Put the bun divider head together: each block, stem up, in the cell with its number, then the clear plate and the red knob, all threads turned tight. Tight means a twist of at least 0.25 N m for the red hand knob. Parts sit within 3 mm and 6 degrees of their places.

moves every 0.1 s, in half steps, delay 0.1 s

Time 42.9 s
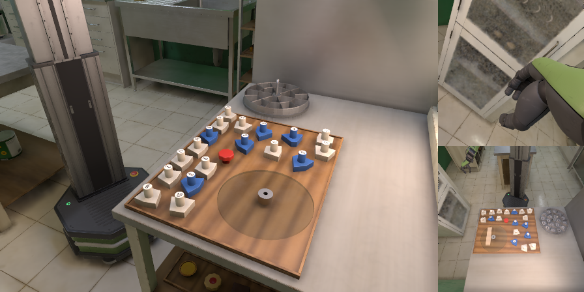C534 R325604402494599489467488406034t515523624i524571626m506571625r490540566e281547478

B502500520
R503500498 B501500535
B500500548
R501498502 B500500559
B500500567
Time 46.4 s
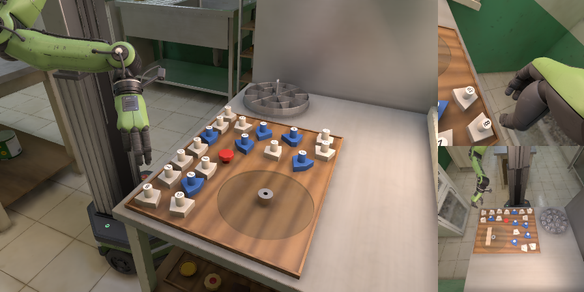C534 R457606394500599489524489404034t515523624i524571626m506571625r490540566e378548435

R497574499510500501500
R497576499510500501500
R496568501510500501500
R497556502507500500500
R498542501504500499500
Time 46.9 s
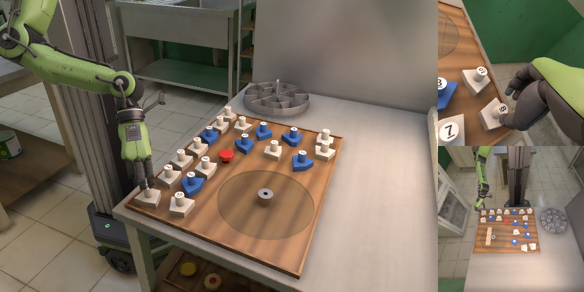C534 R456625395500600498524498403034t515523624i524571626m506571625r490540566e382556442

R500530500504500499500
R500516500
hold
R499500498
hold
Rt500503501i500495500m500497501
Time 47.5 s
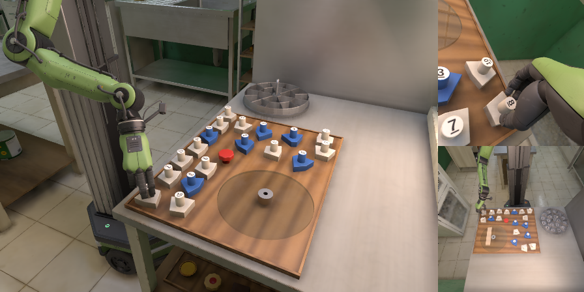C534 R456629395500600500524500403034t515523624i524571626m506571625r490540566e384557444

Rt500510501i500494500m500490501
Rt500507500i500494500m500495500
Rt500506500i500494500m500494500
Rt500504499i500497499m500497499
Rt501510497i499495498m500494498r500501498
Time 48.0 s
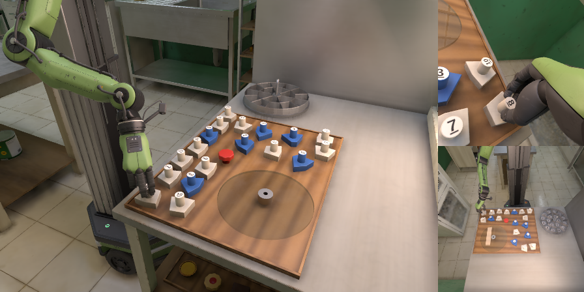C534 R456629395500600500524500403019t515530625i524563626m506563626r490540566e384557444

R501496502t501516495i499493498m500493497r500500497
R501474502497500499500t501516495i499493498m500492497r500500497
R501448502493500500500t501516495i499491498r500500497
R502424499491502501500m500491496r500500497
R502418496488506500500r500500497
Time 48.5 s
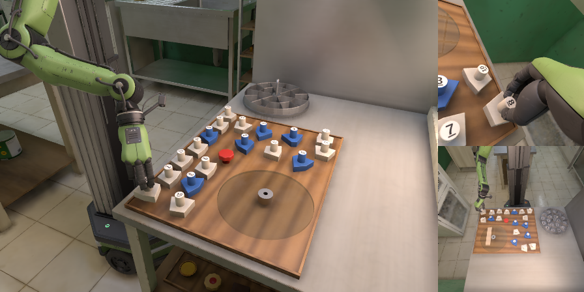C534 R456619394500600495523496403016t515532624i524562625m506562625r490540561e381553440

R504436481491516501500t501515495i498493498m499492497r500501497
R504462466496526501500t501514496r500501497
R504484459498532501500t501513496i499494498m499493498
R500496457500534500500m500494497r500501498
R499498455500532500500t501512496
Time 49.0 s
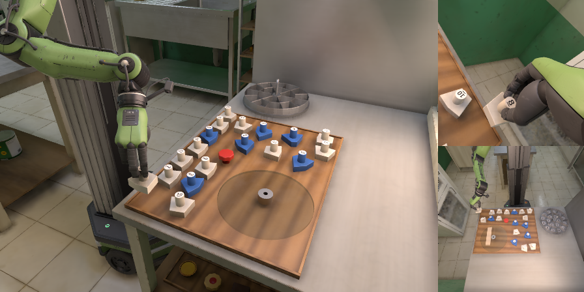C534 R457610386498600492500492400016t515532624i524563625m506562626r490542557e387552436

R498496456500532500500t501511497m500495498r500501499
R498496463500528500500t501512497r500501499
R497496471500522500500t501514496m500494498
R499496484500512500500m500493497
Rt501513496
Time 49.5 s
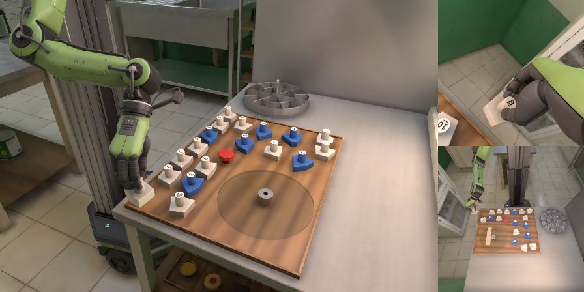C534 R457609377496600493478492403016t515532624i524563625m506562625r490543555e395553434

Rt501512496m500494497
hold
hold
R500500500t501514496i499493498m500493498 B500500505
Rt501516495m500493497 B500500513
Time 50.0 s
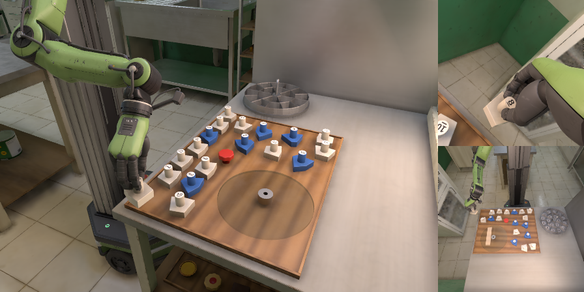C534 R457609378496600493479492403016t515532624i524562625m506562625r490543555e396553434

Ri498492497m500492497 B500500523
B500500531
Rt501515496i499493498 B500500540
R503498501 B500500548
Rt502516495i499492498 B500500555
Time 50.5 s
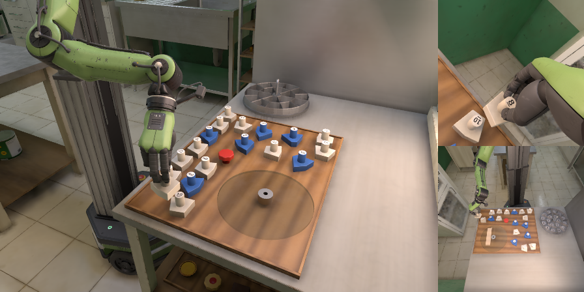C534 R477609386497600492491492401016t515532624i524563625m506562625r490543555e408553434

B500500562
R501500502t501514496i498493498m499493497 B500500567
Rt501512496i499494498 B500500572
Rm500494498 B500500576
R499498503t501511497 B500500580
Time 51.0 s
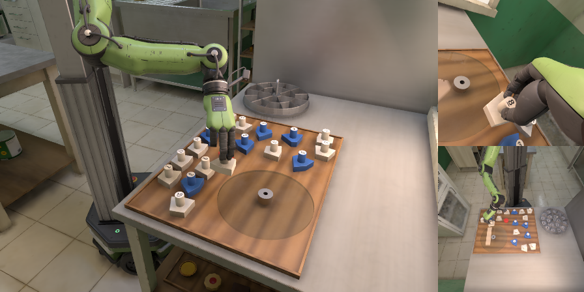C534 R512609409499600492517492402016t515532624i524563625m506562625r490543555e434553439

Rt501512496 B500500582
R501500502t501513496m500493497 B500500583
R501500502 B500500583
Ri498493498 B500500582
Rt501514496 B500500580
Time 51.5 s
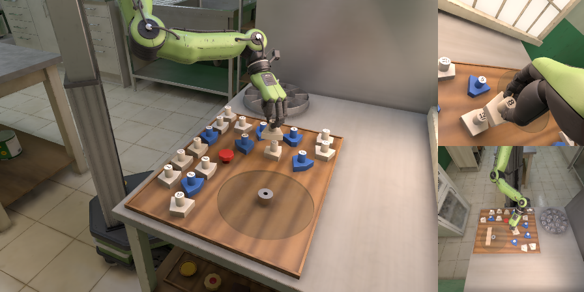C534 R545609449502600492546492411016t515532624i524563625m507562625r490543555e462553453

B500500577
B500500574
B500500568
B500500562
R499500498 B500500555
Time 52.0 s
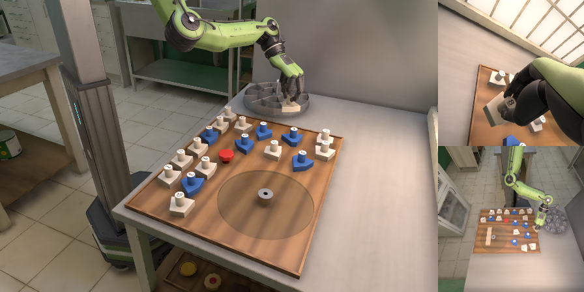C534 R563609490504600493567492427016t515532624i523563625m507562625r490543555e481553472

B500500548
B500500540
B500500532
B500500524
R499500498 B500500514
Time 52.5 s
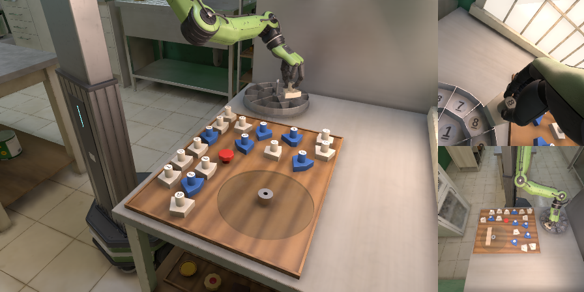C534 R568609513505600493577492437016t515532624i523563625m507562625r490543555e489553484

R498500497
hold
hold
hold
hold
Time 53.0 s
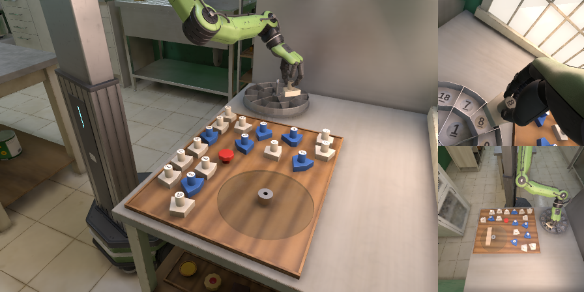C534 R568609514505600493578492438016t515532624i523563625m507562625r490543555e490553484

R501522504504498502500
R502542506505494504500
R501546504505494504500
R501536502504498502500
R500522500503500501500
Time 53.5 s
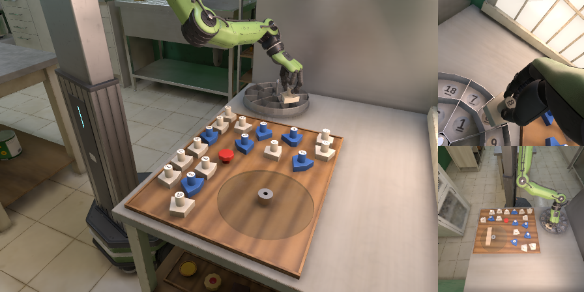C534 R568618515502600497580496440016t515532624i523563625m507562625r490543555e488555487

hold
hold
hold
R498500501500500500500
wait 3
R499504503
R501510502503502501500
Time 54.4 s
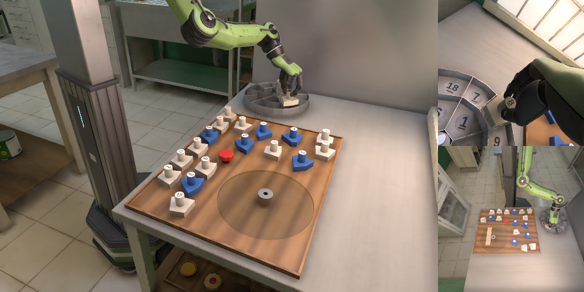C534 R568619515502600498580497440016t515532624i523563625m507562625r490543555e488555487

R500514500
R500514500503500501500
R500520500
R502526499504500502500
R500526500
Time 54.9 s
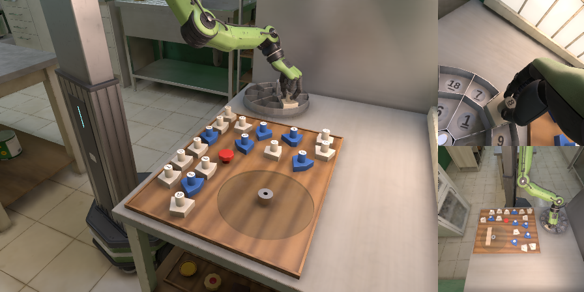C534 R568624515501600500579499439016t515532624i523563625m507562625r490543555e488557489

R500522500501500502500
hold
R500504500500500500500
hold
hold
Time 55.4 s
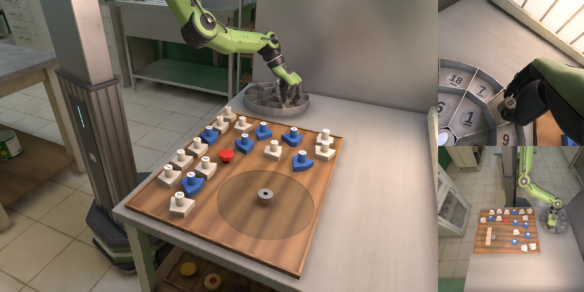C534 R568628515500600501579501439016t515532624i523562625m507562625r490543555e488557491

hold
hold
R500500500
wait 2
Rt501507498i500497499m500496499
Rt499500500i500499500m500499500
Rt500499500i500502500m500502500
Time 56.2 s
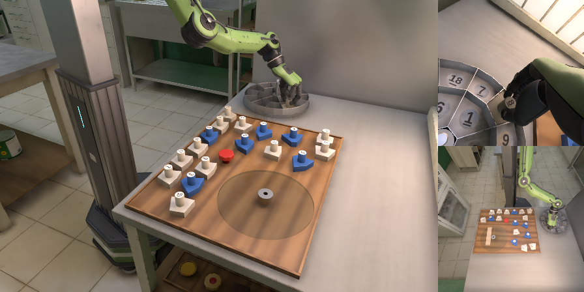C534 R568627515500600501579501439017t515530624i524563625m507562625r490543555e488557491

Rt500498500i500503500m500503500
Rt500497500i500504500m500504500
Rt500496500i500504500m500504500r500499503
R500500500m500503500r500498506
Rr500497507
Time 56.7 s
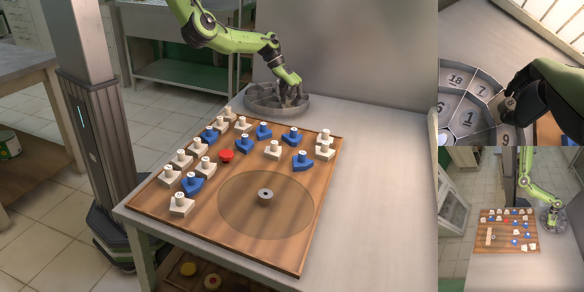C534 R568628515500600501579501439027t515526625i524568625m507567625r490542558e488557491

Rr500499506
Rr500500504
R500486500499502498500r500500503
R500460500496504498500
R502446496495510496500
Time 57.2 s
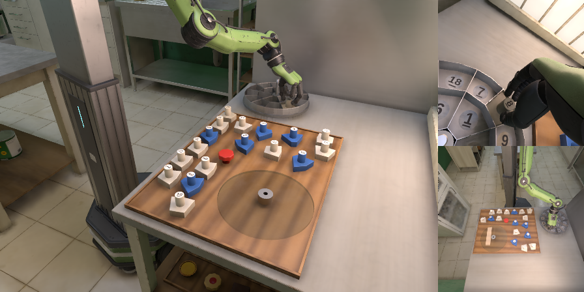C534 R568624514501600500578499438028t515525625i524568625m507568625r490540566e488556489

R502450492496522498500
R500466486497530499500
R499484484498534501500
R498496482500534500500
R495502482500534500500
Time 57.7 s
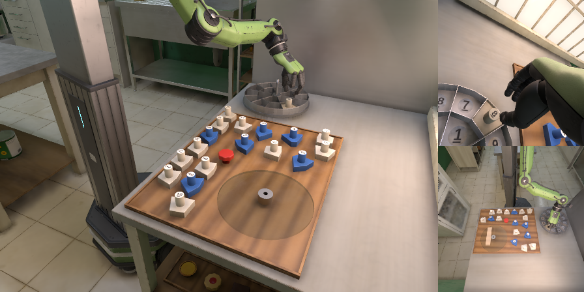C534 R568616511502600498560497420028t515525625i524568625m507568625r490540566e491555491

R495500482498534501500
R495498484498534501500
R496496486497534499500
R494496487497532499500
R493496486497532499500
